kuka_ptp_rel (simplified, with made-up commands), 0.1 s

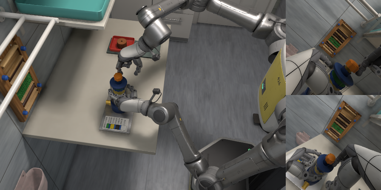R joints 94 38 -68 81 -112 76 -124, 693 18 226, 1 0 -100, 99 17 1, 27, tips 14 21 134, 16 83 136, 6 47 80, -11 44 72. L joints 27 17 -29 109 -7 -49 118, 724 58 159, 56 -80 -20, -82 -57 1, 45, tips 12 -9 134, 17 -91 135, 7 -49 67, -11 -47 60. Torso joints 654. Camera 500 747 1033, 11 -61 -79, -98 -21 3

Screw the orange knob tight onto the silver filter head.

R: PTP_REL {A1 0.35, A2 -1.08, A3 -0.17, A4 -0.37, A5 -0.23, A6 0.25, A7 0.73}
R: GRIP(25.9)
R: SET_index({index_x 0.2, index_y -1.4, index_z -1.0})
L: PTP_REL {A1 0.01, A2 0.03, A3 0.03, A4 -0.08, A5 0.06, A6 0.08, A7 0.00}
L: GRIP(29.7)
L: SET_thumb({thumb_x -1.0, thumb_y -0.1, thumb_z 0.0})
